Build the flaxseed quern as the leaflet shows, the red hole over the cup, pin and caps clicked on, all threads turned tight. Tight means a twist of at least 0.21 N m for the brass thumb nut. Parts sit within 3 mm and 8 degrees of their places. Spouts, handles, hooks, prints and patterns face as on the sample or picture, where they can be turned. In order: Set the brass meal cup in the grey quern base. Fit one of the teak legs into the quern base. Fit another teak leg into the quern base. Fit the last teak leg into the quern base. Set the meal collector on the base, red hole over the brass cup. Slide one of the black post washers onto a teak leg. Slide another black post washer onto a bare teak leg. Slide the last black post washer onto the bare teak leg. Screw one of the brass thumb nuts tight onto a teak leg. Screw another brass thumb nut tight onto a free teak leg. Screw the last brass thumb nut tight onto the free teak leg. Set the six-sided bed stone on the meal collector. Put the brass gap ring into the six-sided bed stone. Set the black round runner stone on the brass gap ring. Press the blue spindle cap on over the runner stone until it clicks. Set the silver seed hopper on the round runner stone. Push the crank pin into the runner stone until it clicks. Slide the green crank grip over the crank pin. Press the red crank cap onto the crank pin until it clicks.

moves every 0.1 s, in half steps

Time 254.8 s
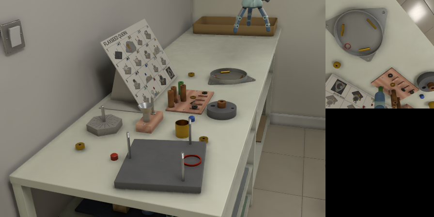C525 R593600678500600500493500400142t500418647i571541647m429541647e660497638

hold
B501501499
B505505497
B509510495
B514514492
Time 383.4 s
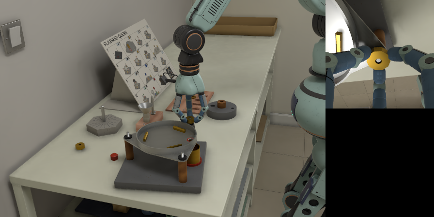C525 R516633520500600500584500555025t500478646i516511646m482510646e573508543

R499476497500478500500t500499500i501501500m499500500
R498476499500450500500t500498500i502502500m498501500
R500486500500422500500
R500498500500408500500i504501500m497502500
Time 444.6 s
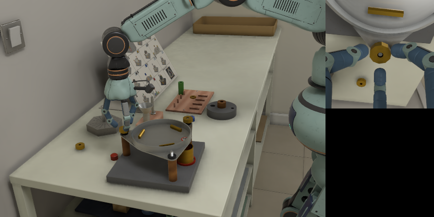C525 R465630507500600500438500422035t500475646i522513647m478513647e545535523

R500514500500428500500t500505499i493496498m506496498
R500526500500454500500t500504500i496498500m504497500
R500520500500482500500i497498501
R499512502502508501500t500503501i502501501m498501501
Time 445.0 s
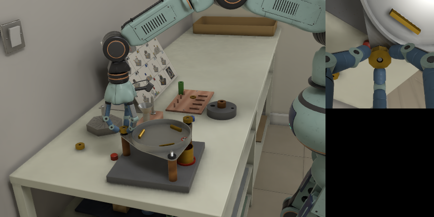C525 R465633507501600500480500402028t500478646i520511646m481511646e544537523

R499508502502538501500t500505498i492496496m508496496
R499508502500560500500t500515493i479488488m520488488
R499506502500568500500t500523486i468483478m530481478
R499506502500570500500t500523486i467484477m529480478
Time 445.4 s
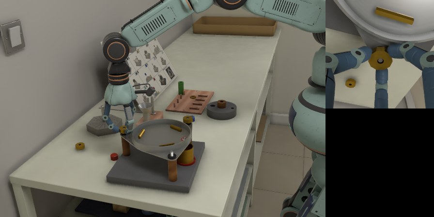C525 R465634507500600500446500416024t500481645i520508645m485513645e544537523

R500506500500572500500i466486477m526478479
R502506501500572500500i465487478m524477480
R501506498500574500500i464489478
R501506498500574500500i464490478m522475480
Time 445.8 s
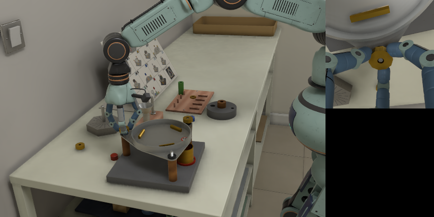C525 R465634508500600500415500448024t500481645i521506645m488514644e544537523

R501506498500574500500
R501508498500574500500i463491478m521474481
R499508497500574500500i462493478m520473481
R500508496500570500500t501523488i460496478m519473481
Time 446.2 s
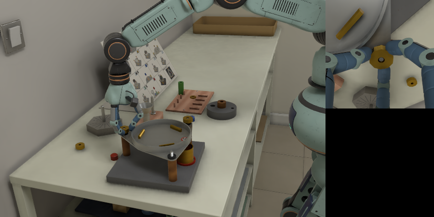C525 R465634508500600500400500504024t500481644i523504645m489514644e544537523

R498508495500544500500
Rt501522488i457499477m517473481
R497508496500508500500
Rt501521488i455501476m516472481
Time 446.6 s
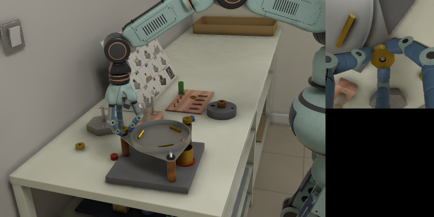C525 R465634508500600499402500520023t500482644i525503645m490512643e544536523

R497506496t501516492i463499483m515479486
R497488496501498498500t500506498i488497497m505493497
R497470496503492499500t500499500i501500500m499501500
R496470491502494501500t500498500i501501500m498501500
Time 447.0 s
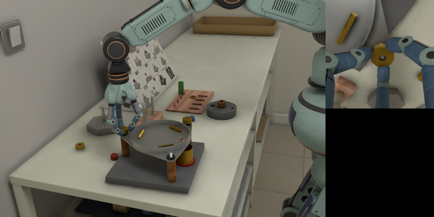C525 R465633508501600500401501516026t500480645i527503646m489512644e544536523

R495478488499504502500i500501499
R498498495500524500500t500498500i499503500m495502501
R498502499500540500500t500497501i498506501m493501502
R498500499500548500500t500496502i497507501m492500502
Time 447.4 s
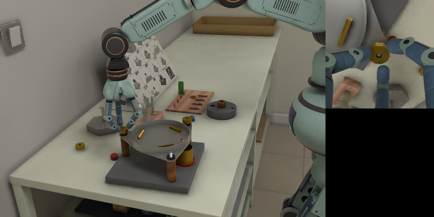C525 R464630506500600500405500531029t500478645i525506646m485514645e544535523

R500498500500550500500i498506501m493499502
R500500500500550500500i499504500
R500500500500548500500t500499500i499503500
R500500500500548500500t500499500
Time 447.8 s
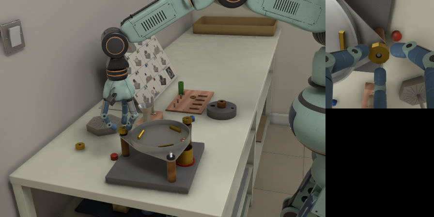C525 R464630506500600500423500564034t500475646i523512646m479513646e544536523

R500502500500544500500t500501500m500499500
R500516500500512500500t500505499i495497498m505497498
R500526500500484500500t500504500i496498500m504498500
R500520500500486500500t500504500m504498500
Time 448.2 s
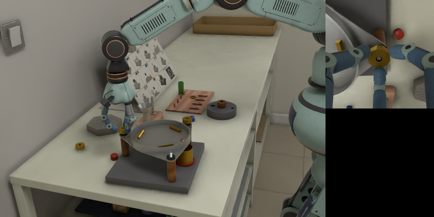C525 R464632506500600500433500574029t500478646i520512646m481511646e544537522

R500508500500506500500t500499500i498499501m498501501
R500504500500528500500t500499500i497498501
R499506502500546500500t500502499i498499499m502498499
R499504502500556500500t500512495i486493493m515491493
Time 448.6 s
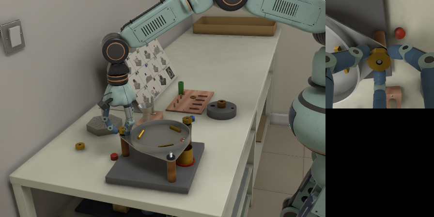C525 R464634506500600500441500581029t500477646i519510647m480512647e544538522

R500502500500558500500t500520491i478488486m524486486
R500502500500556500500t500520491i476489485m524485485
R500502500500556500500t500521490i472490483m524482483
R498502499500556500500t500523488i467491480m524478481
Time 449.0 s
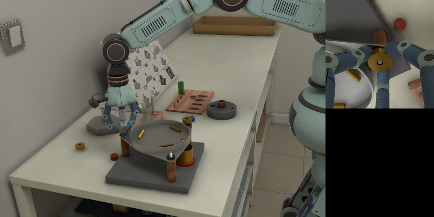C525 R465634506500600500485500599025t500480646i521504645m487515645e543538522

R497502501500556500500t500525486i463491477m524474479
R496504500500558500500m521472480
R496504500500558500500i462495477m518469480
R500504500500558500500i462497478m516466480
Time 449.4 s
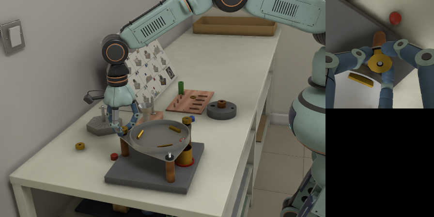C525 R464635506500600500526500596023t500481645i518499644m492519644e543538523

R504504497500554500500t501525486i465501481m516464479
R504502497500534500500t501525486i466504482m515461479
Rt501525485i467507483m513458478
R503502499t501524485i467508483m511456478
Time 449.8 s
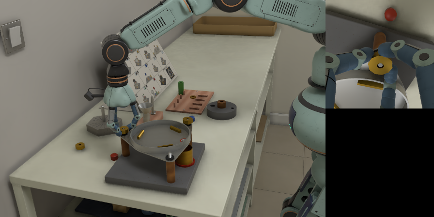C525 R464635506500600500550500587022t500483645i517497643m495522643e543538522

Rt502524485i466509483
Rt501519489i473507488m514464481
Rt500507497i490501497m507490495
Rt500499500i501500500m499500500
Rt500497500i502502500m497502500
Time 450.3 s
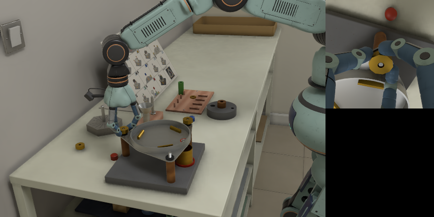C525 R464635506500600500550500587026t500481645i519496643m495524642e543538522

Rt500497500i501503500
hold
Rm498499501
Rm498499501
R500496500i499502500m497499501
